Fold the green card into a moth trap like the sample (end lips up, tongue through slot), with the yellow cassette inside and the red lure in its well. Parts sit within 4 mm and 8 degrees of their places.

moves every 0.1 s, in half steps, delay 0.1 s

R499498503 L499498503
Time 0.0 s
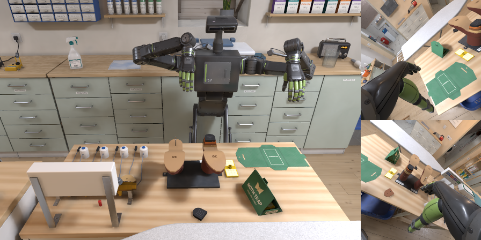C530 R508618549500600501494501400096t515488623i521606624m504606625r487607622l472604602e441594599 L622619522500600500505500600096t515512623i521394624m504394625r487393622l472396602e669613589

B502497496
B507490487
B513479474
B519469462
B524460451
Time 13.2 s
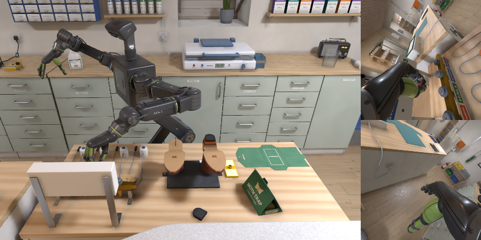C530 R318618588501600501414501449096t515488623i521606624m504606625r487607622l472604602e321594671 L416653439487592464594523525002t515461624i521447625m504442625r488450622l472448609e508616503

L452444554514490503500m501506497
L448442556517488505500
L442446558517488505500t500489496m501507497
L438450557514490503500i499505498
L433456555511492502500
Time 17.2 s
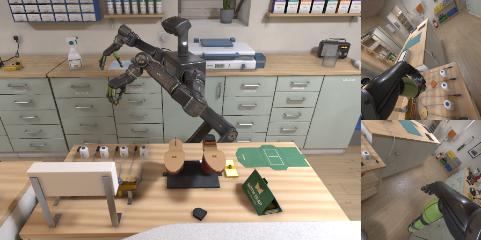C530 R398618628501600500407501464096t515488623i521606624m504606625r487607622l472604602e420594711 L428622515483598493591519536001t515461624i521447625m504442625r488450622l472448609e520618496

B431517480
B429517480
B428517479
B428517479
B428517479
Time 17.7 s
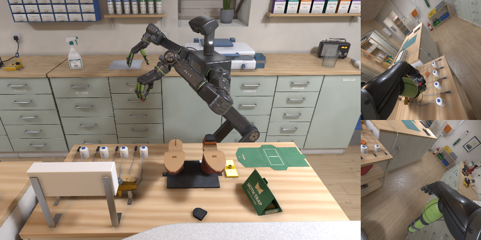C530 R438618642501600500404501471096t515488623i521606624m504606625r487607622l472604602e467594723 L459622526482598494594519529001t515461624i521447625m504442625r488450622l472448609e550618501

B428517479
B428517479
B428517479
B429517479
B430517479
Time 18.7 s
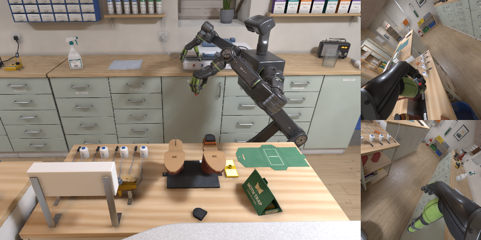C530 R521618660501600500401501487096t515488623i521606624m504606625r487607622l472604602e561594735 L523622542481598497597519513001t515461624i521447625m504442625r488450622l472448609e608618503

B440514482
B443514483
B445513484
B448512485
B451511486
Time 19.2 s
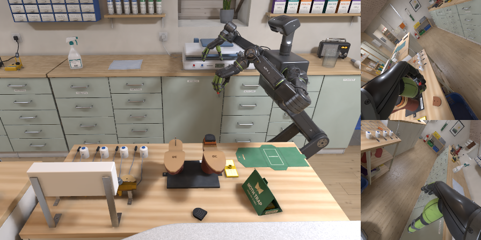C530 R555618663501600500400501493096t515488623i521606624m504606625r487607622l472604602e599594736 L550622546481598498598519507001t516461624i521447625m503443625r488450622l472448609e631618502

B455510487
B458509488
B462509489
B465508490
B469507491
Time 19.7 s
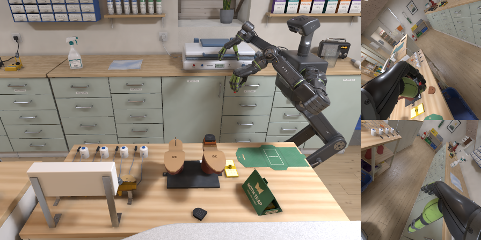C530 R581618665501600500400501498096t515488623i521606624m504606625r487607622l472604602e627594735 L570622548481598499598519502001t516461624i521447625m503443625r488450622l472448609e648618500

B473506492
B478505493
B482504495
B486503496
B490503497
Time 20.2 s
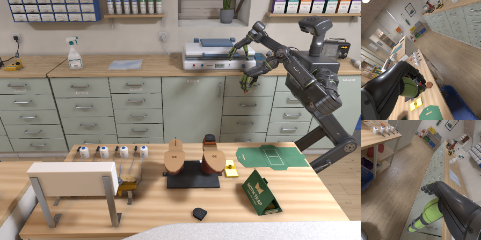C530 R595618665501600500400501501096t515488623i521606624m504606625r487607622l472604602e641594734 L581622548481598500598519500001t516461624i521447625m503443625r488450622l472448609e657618498

B494502498
hold
hold
hold
hold
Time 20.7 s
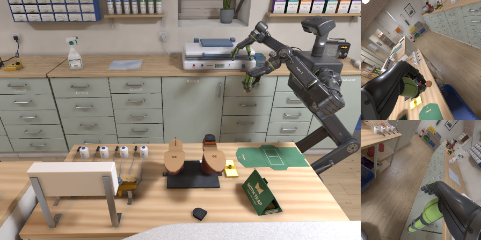C530 R597618664501600500400501501096t515488623i521606624m504606625r487607622l472604602e643594734 L582622548481598500598519499001t516461624i521447625m503443625r488450622l472448609e658618498

hold
hold
R503498501 L496516478500496500500
L485536454499494498500
L481552437501492497500t499490496i499503499
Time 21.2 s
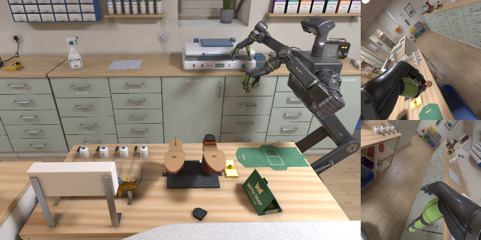C530 R597618665501600500400501501096t515488623i521606624m504606625r487607622l472604602e643594734 L582624546481598500598519500001t516461624i521447625m503443625r488450622l472448609e659619497

L477558427501488497500
L478560423499488496500
L478562423499490496500
L476562424499488498500
L477560425499488498500
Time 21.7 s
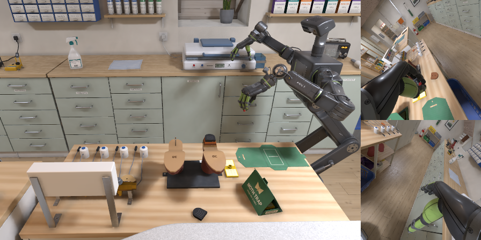C530 R597618664501600500400501501096t515488623i521606624m504606625r487607622l472604602e643594734 L575642524486599498598515511001t515461624i521447625m503443625r488450622l472448609e670624493

L477560425499488498500
L476562424499488498500
L477562425501490497500
L477560427501490497500
L478558434499490498500
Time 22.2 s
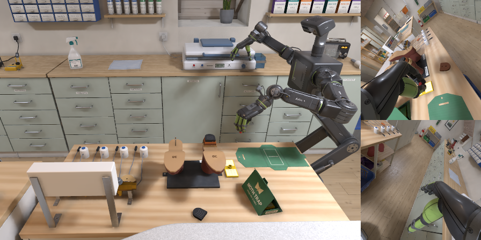C530 R597618664501600500400501501096t515488623i521606624m504606625r487607622l472604602e643594734 L568658505488599497597512520001t515461624i521447625m503443625r488450622l472448609e671626493

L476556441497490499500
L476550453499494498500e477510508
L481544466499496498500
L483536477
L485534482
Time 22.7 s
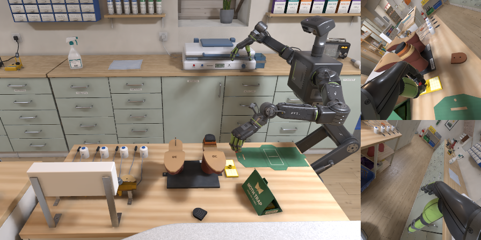C530 R597618664501600500400501501096t515488623i521606624m504606625r487607622l472604602e643594734 L562674489491600497596510527001t515461624i521447625m503443625r488450622l472448609e666630495

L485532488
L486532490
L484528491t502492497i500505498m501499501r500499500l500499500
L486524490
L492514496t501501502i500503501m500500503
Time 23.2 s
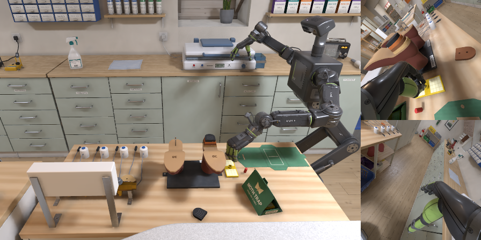C530 R597618664501600500400501501096t515488623i521606624m504606625r487607622l472604602e643594734 L557683485491600496596510527000t514457622i521447625m504448622r488450622l472448609e660634498

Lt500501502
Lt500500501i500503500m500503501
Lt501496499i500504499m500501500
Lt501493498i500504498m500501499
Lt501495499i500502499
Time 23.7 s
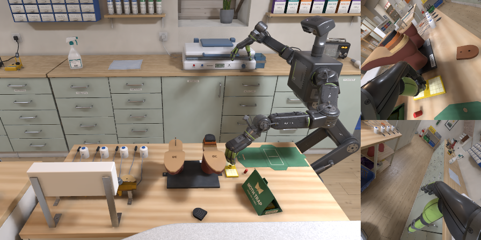C530 R597618664501600500400501501096t515488623i521606624m504606625r487607622l472604602e643594734 L556686484491600496596510527000t515459625i521449626m504449625r488449622l472447609e659635498

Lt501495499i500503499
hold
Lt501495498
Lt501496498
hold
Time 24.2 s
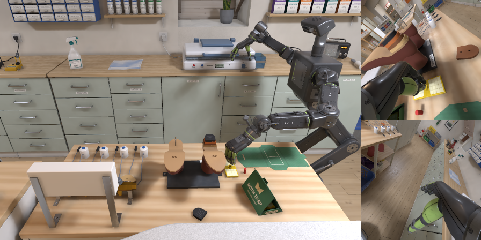C530 R597618664501600500400501501096t515488623i521606624m504606625r487607622l472604602e643594734 L556686484491600496596510527000t515458624i521448626m504449625r488449622l472447609e659635498

hold
L504496500
L516492492502502495500t501498499i499501499m500498500r500498500l500498500
L528490483504504492500t500507501i500492501m500492501r500492500l499491501
L537488478505506490500t500516501i501484500m500486501r500483500l498485500
L542490476505506490500t500517501i500485501m500489500r500486500l499485500
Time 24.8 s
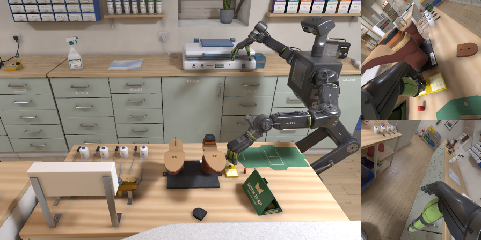C530 R597618664501600500400501501096t515488623i521606624m504606625r487607622l472604602e643594734 L559685482494600497596506526000t515459624i521447626m504446625r488446622l472444610e660634498

L540494476502504493500t500512500i500488499m500488500l501490499
L537502478500502496500m500493500r500494500l502494500
L532504482l501497500
L529506485
L519504493
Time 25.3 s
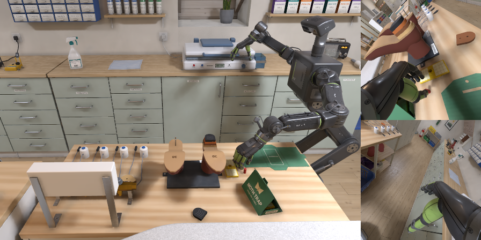C530 R597618664501600500400501501096t515488623i521606624m504606625r487607622l472604602e643594734 L570685475500600500597500523031t515476625i521430625m504430625r487429622l472427610e668632494

hold
hold
hold
hold
L503496501
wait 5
L503496501
hold
hold
hold
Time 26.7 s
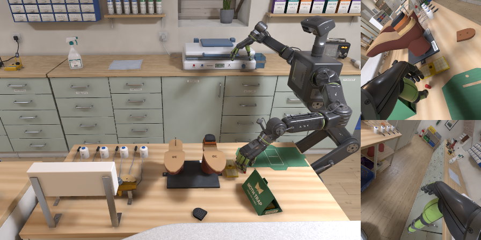C530 R597618664501600500400501501096t515488623i521606624m504606625r487607622l472604602e643594734 L571686475500600500597500523031t515476625i521430625m504430625r487429622l472427610e669631494

L503506503t500493500i500505500m500505500r500506500l500505500
L503516503
L501522504t500493500i500505500m500505500r500506500l500505500
L501522504t500495500i500505500m500505500r500506500l500506500
L501516502t500495500i500505500m500505500r500506500l500506500
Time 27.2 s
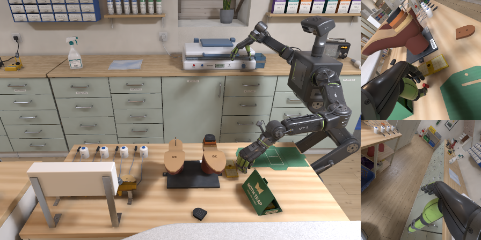C530 R597618664501600500400501501096t515488623i521606624m504606625r487607622l472604602e643594734 L571690475500600500597500523018t515468625i521436626m504436625r487436622l472434610e669633494

L501508502t500495500i500505500m500505500r500506500l501506500
L501502502t500494500i500506500m500505500r500506500l501506500
Lt500494500i500506500m500505500r500506500l500506500
Li500506500m500505500r500506500l500506500
Lt500500499i499501499m500505500r500505499l500506500
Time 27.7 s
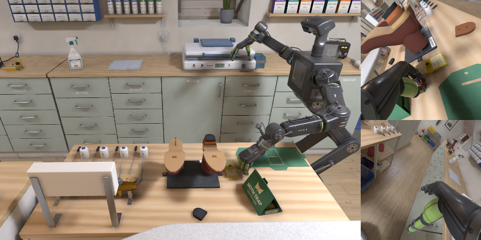C530 R597618664501600500400501501096t515488623i521606624m504606625r487607622l472604602e643594734 L571692475500600500597500523005t514463626i522442626m504443626r487446622l472443610e668633495

Lt501494499i499504499m500501500r500504499
Lt501488497i499505498m500501499
Lt501483495i500508497
Lt501487495i500508497m500502498
Lt501488496i499509497m500504498
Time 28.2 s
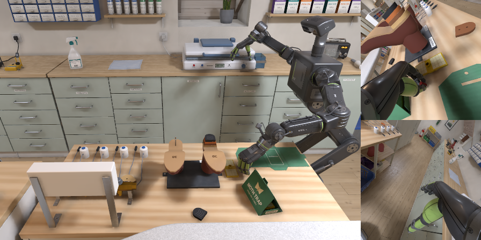C530 R597618664501600500400501501096t515488623i521606624m504606625r487607622l472604602e643594734 L571692475500600500597500523003t514460625i522442626m504443626r487450621l472448610e668633495

hold
Lt502489497
hold
L503494503t502488496
L503480503
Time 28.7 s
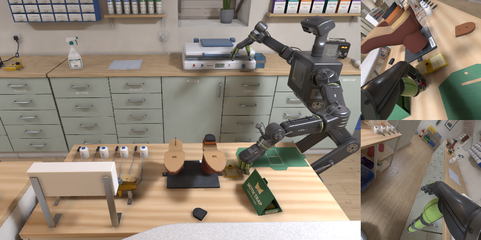C530 R597618664501600500400501501096t515488623i521606624m504606625r487607622l472604602e643594734 L571692475500600500597500523003t514461625i521442626m503444626r487450621l472448610e668633495

L499466503i499509497
L481462511t502488496
L462470523t502487496m501505498
L443482532i500510497
L438492534
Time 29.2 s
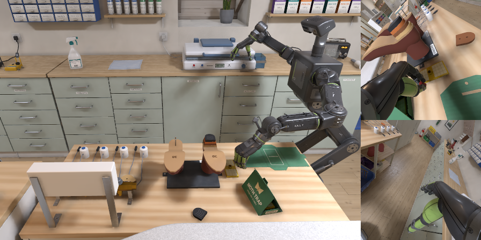C530 R597618664501600500400501501096t515488623i521606624m504606625r487607622l472604602e643594734 L563685479500600500597500523002t514460625i521442626m504444626r487450621l473448610e661634497

L448500528501500502500t502486495
L466502519
L486500509
hold
L503498501
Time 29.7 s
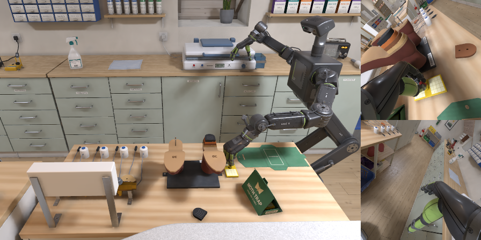C530 R597618664501600500400501501096t515488623i521606624m504606625r487607622l472604602e643594734 L555686483500600500597500523002t515460625i522443626m504443626r487450621l472448610e653635502

hold
hold
hold
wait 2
L507498502498500505500
L513500501496500508500
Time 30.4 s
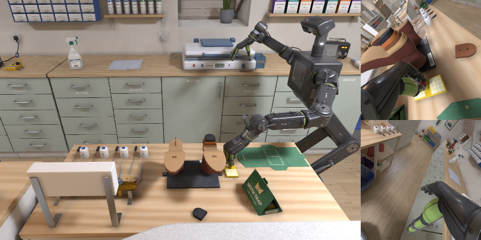C530 R597618664501600500400501501096t515488623i521606624m504606625r487607622l472604602e643594734 L555686483498600500597502523002t515460625i522443626m504443626r487450621l473448610e654636501

L513502501496500508500
L506502500
L502502499
L498502501
L500502500
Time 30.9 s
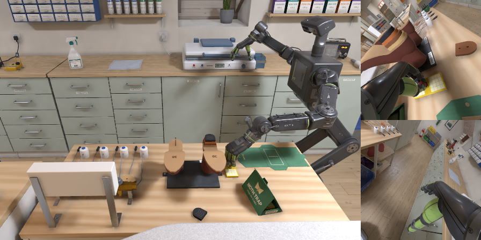C530 R597618664501600500400501501096t515488623i521606624m504606625r487607622l472604602e643594734 L556688483495600498597505523002t515460625i522443626m504443626r487450621l473448610e657636500

L500504500e496496501
L503506501i498510496m501506497
L503504501501500502500
L503504501
hold
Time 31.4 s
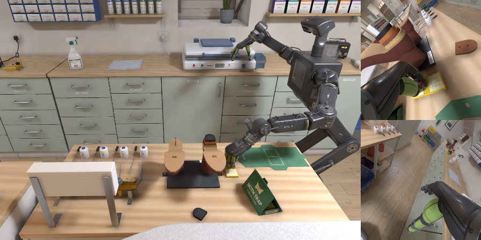C530 R597618664501600500400501501096t515488623i521606624m504606625r487607622l472604602e643594734 L556690482494600499597506523002t515460625i522443626m504444625r487450621l473448610e657636500

hold
hold
Lt501492497i499506498m500503498
Lt500499500i500501500m500501500
Lt500502500i500498500m500498500r500498500l500498500
Lt500503500i500496500m500496500r500496500l500496500
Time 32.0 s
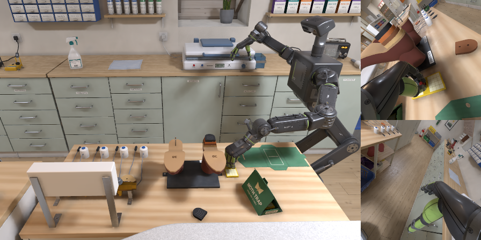C530 R597618664501600500400501501096t515488623i521606624m504606625r487607622l472604602e643594734 L556690482494600499597506523005t514462625i522442626m504443626r487450621l473447610e657636500

Lt500509499i500493499m500492499r500488500l500490500
Lt500518499i500485499m500484500r500484501l500485500
Lt501513499i499490499m500490500r500488500l500488500
Lt501507500i499495500r500490500l501492500
Lr500495500l500494499
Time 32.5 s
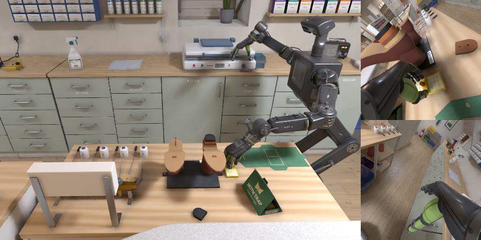C530 R597618664501600500400501501096t515488623i521606624m504606625r487607622l472604602e643594734 L556690482494600499597506523034t515478624i521429625m504429625r487432621l473431610e657636500

Lt500499500
hold
Ll500499500
L501492502
L503486501
L503474503
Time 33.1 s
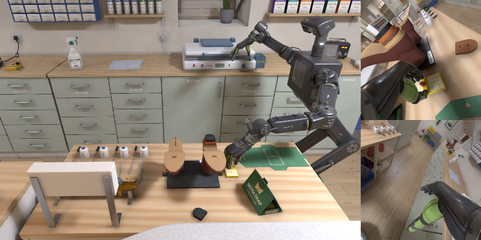C530 R597618664501600500400501501096t515488623i521606624m504606625r487607622l472604602e643594734 L556689482494600499597506523033t515477624i521429625m504429625r487429622l473427609e657636500

L503456503
L505444513500504500500
L516446539500510500500
L528456564500518500500
L536468580501524502500
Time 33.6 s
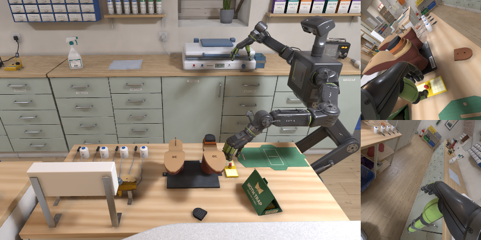C530 R597618664501600500400501501096t515488623i521606624m504606625r487607622l472604602e643594734 L557679486494600499598506519033t515477624i521429625m504429625r487429622l473427609e660632498

L540476590501528502500
L541480594501528502500
L539482594503528501500
L540484596503530501500
L540488596501532502500
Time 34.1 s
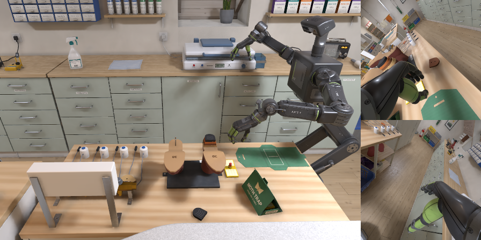C530 R597618664501600500400501501096t515488623i521606624m504606625r487607622l472604602e643594734 L569672512492600501599508492032t515477624i521429625m504429625r487429622l473427609e671629493

L541492594501534502500
L541494594503534501500
L539496594503534501500e502496499
L539498594502536499500e496494500
L539498594501536502500e491502503
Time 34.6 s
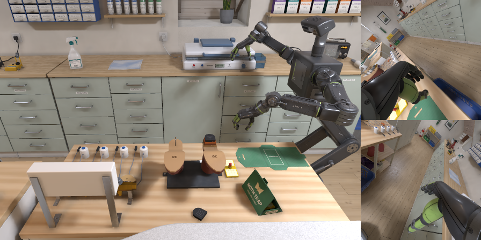C530 R597618664501600500400501501096t515488623i521606624m504606625r487607622l472604602e643594734 L578671536491600504593510464032t515477624i521429625m504429625r487429622l473427609e673628493

L541498594501536502500e487510505
L540498592503536501500e481510507
L540498592503536501500e479508506
L540498592501534502500e470512511
L539498594501534502500e464516513
